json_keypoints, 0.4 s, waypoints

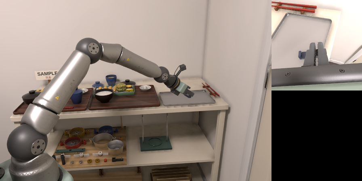R 813 -132 884, 75 -30 -60, -39 -92 -3, 5. Base. Camera -138 -672 1333, 66 65 -37, 69 -72 -4
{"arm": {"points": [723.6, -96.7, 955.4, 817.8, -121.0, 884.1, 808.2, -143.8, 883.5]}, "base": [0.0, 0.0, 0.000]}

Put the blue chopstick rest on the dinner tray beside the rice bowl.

{"arm": {"points": [632.4, 12.6, 963.1, 714.5, -21.7, 882.0, 704.4, -39.0, 881.5]}, "base": [-0.1, -0.1, 0.000]}
